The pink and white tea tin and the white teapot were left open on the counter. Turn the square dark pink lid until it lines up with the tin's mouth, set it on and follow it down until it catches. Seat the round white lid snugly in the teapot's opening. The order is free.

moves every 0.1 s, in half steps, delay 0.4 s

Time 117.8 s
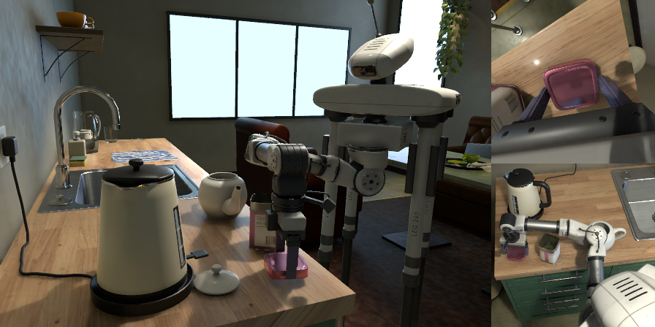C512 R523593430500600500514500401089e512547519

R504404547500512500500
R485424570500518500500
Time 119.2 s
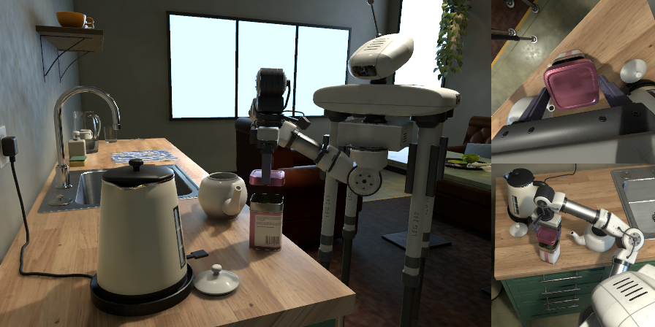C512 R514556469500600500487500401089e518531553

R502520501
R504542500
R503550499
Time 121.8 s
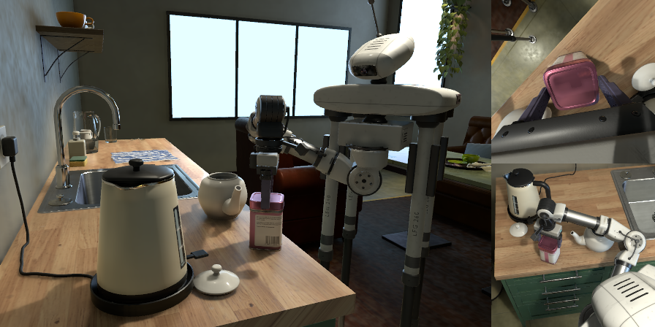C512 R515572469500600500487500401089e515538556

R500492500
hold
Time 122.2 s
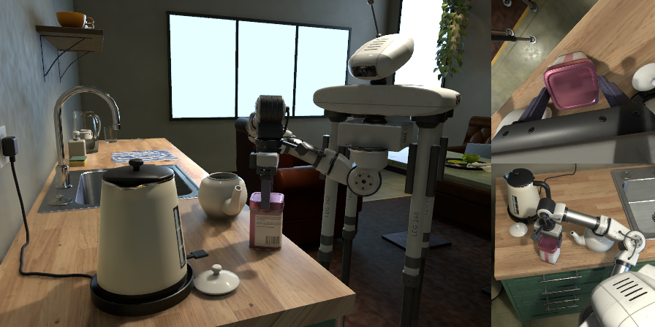C512 R515572469500600500487500401089e515538556

R500502500
R500506500500500500517
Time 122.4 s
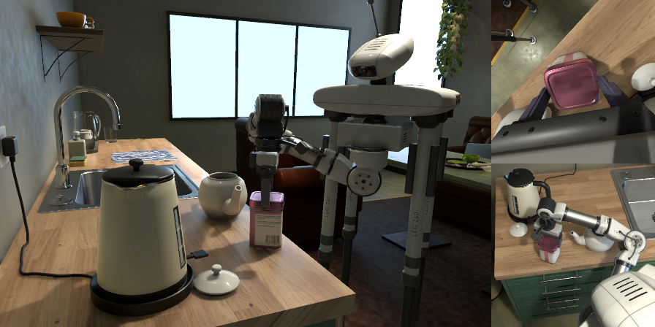C512 R514571469500600500487500401089e515538556

R500506500
hold
R500502500
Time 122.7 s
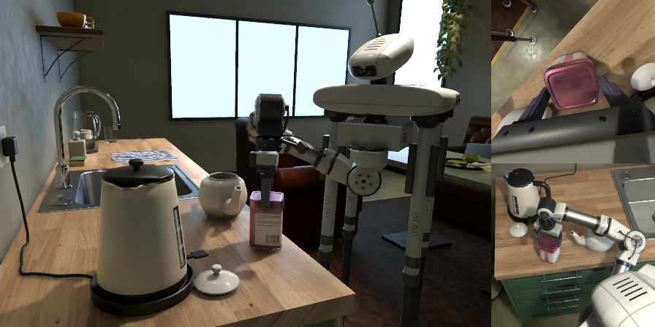C512 R514571469500600500487500401089e515538556

hold
hold
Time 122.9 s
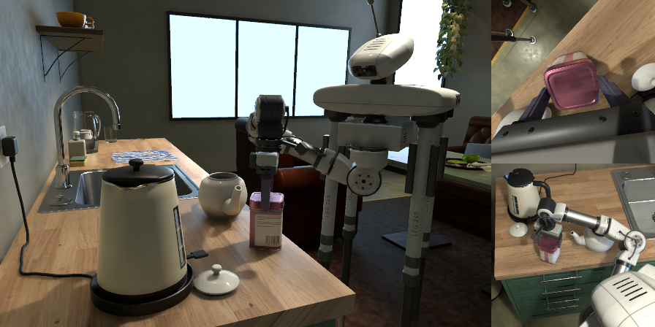C512 R514572469500600500487500401089e515538556

hold
hold
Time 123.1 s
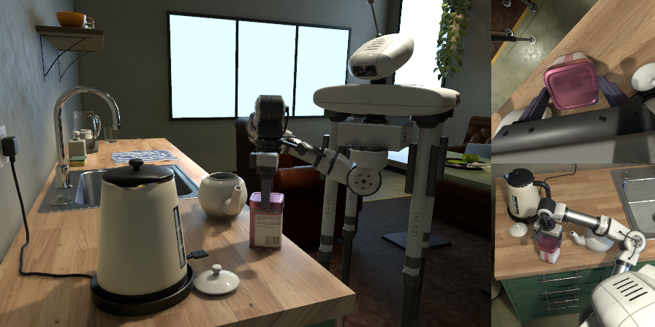C512 R514572469500600500487500401093e515538556

R500482500
R498462499500500500460
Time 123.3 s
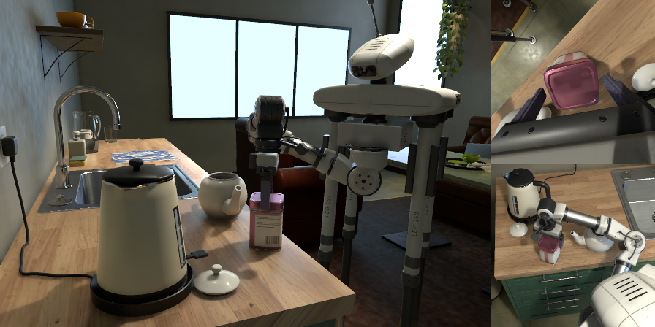C512 R514572469500600500487500401106e515538556

R497438493502500501460e513462482
R492428483501500503460
R479438461500500504500
R465464438501500506460
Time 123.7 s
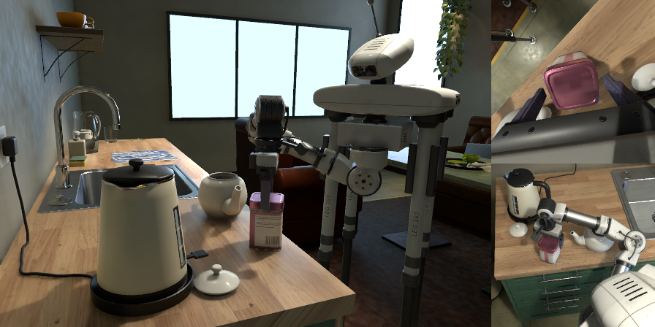C512 R514571469500600500487500401106e515538556

R455492420503500507460
R453512409502500508467
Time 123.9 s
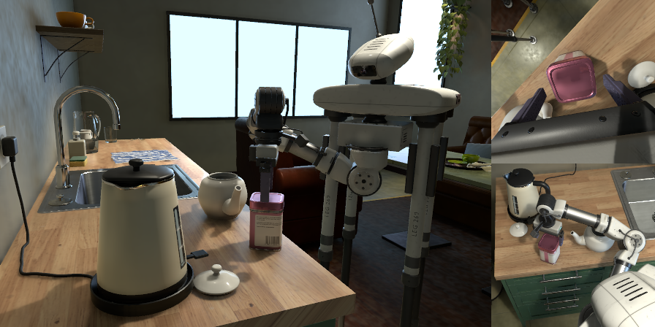C512 R514565468500600500486500401106e516535555

R449520407499498509500
R448522406499498509500
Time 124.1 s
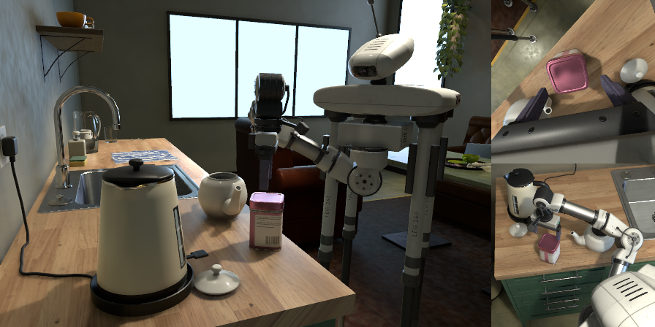C512 R513558465499600500487500401090e518531550

R448522406500500507500
R450526406502500508500
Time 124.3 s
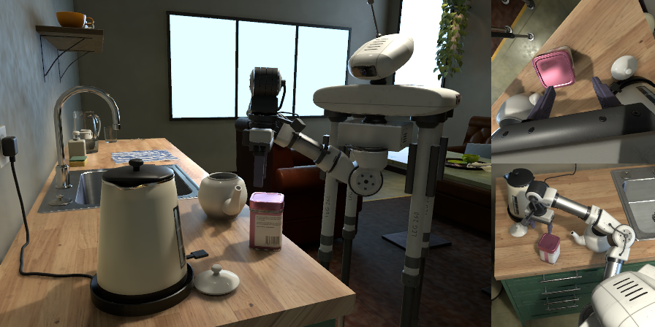C512 R508556457497600501487501401061e517529541

R453536409501500510500
R456548416499500509500
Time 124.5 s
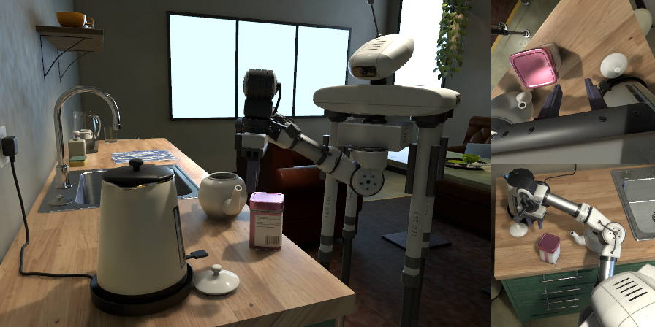C512 R503558448494600501487500401042e517530532

R462564432499500506500
R471574452
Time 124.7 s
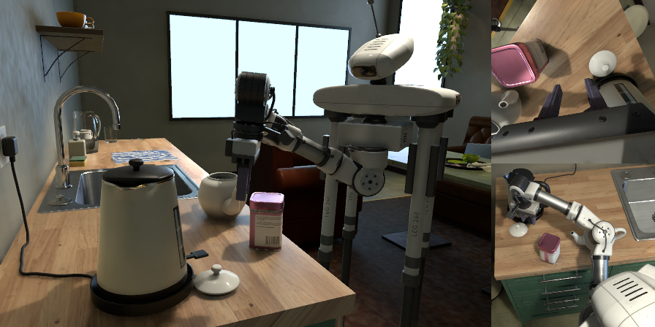C512 R498560439492600501487500401042e518531522

R484568473
R493550489
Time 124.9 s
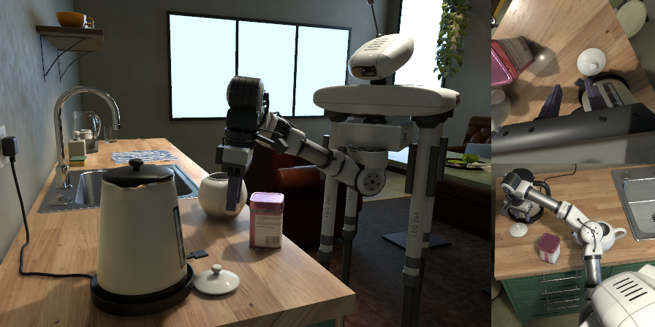C512 R493563429489599502487501401042e519533512

R498526496
hold
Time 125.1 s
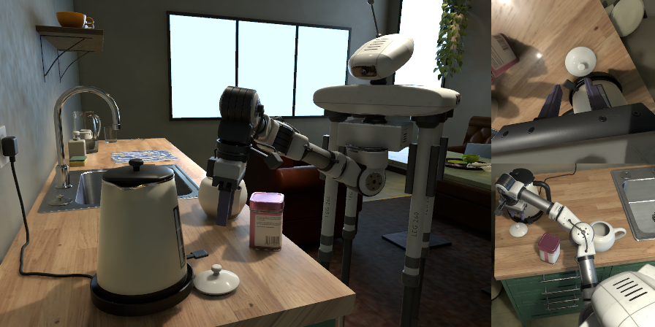C512 R489568422487599502487500401042e521536504

R500502500
hold
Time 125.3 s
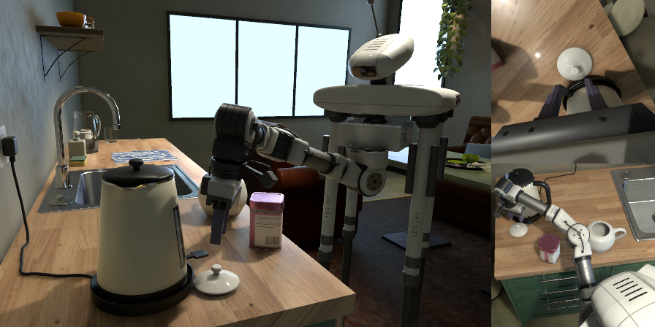C512 R487576419487599502487500401042e520540502

R500502500
R499520497
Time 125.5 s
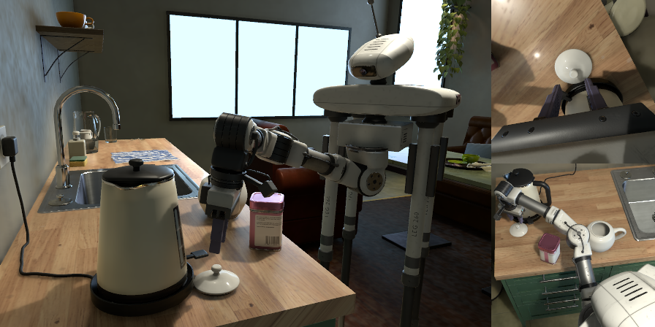C512 R487579418486599502487500401042e519541502

R499542494
R498554496
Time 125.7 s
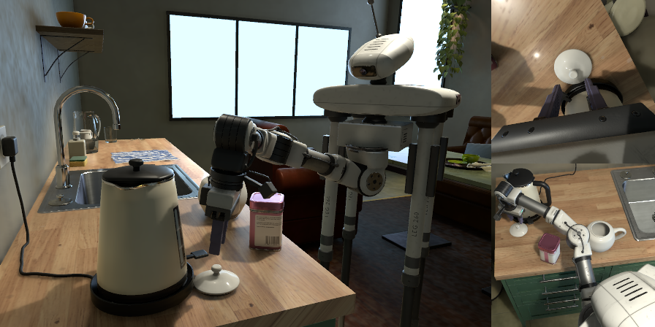C512 R487579418486599501487500401042e519541502

R499554497
R500542500
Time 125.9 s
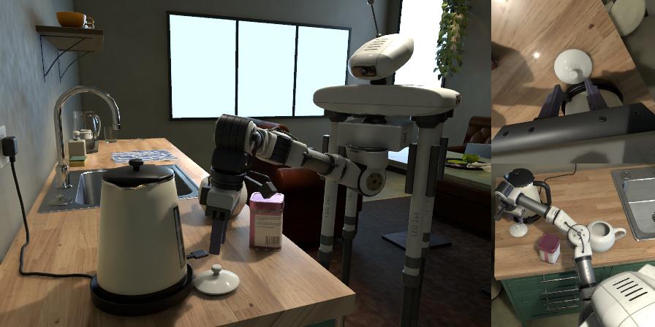C512 R487579418486599501487500401042e519541502

R500530500
R499516502
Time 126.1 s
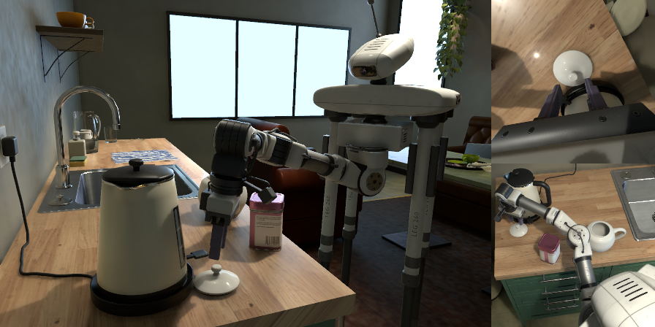C512 R487583418486599501487500401042e518543502

R500506500
hold
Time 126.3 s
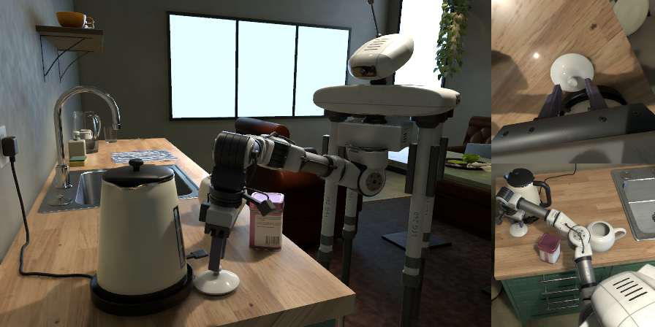C512 R487589417486599502487500401042e517546503

R500500500500500500460
R500500500502500501460
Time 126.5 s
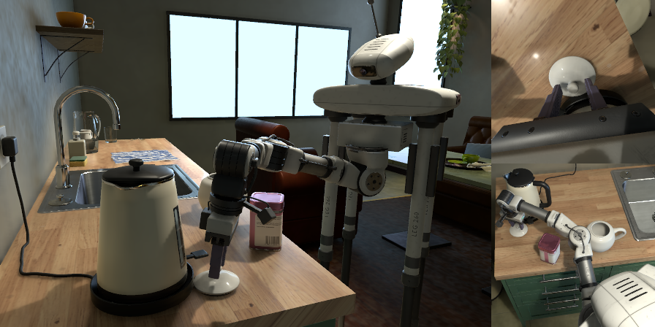C512 R487592417486599501487500401042e517547503

R500500500502500501460
hold
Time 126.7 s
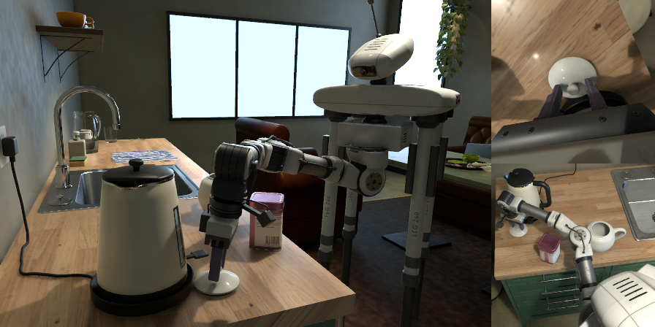C512 R487593418486599501487500401042e517548504

hold
R500500500498500499470
hold
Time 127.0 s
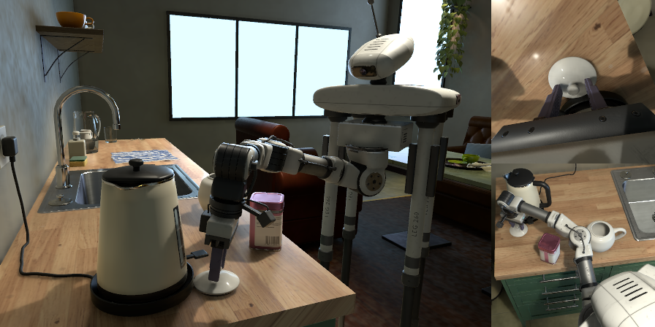C512 R487593417486599502487500401042e517548503

hold
hold
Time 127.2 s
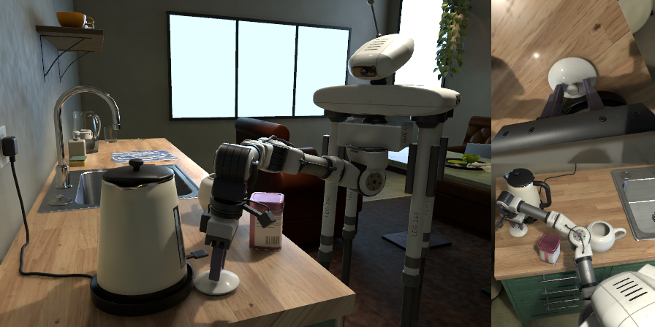C512 R487593417486599502487500401030e517548503

hold
hold
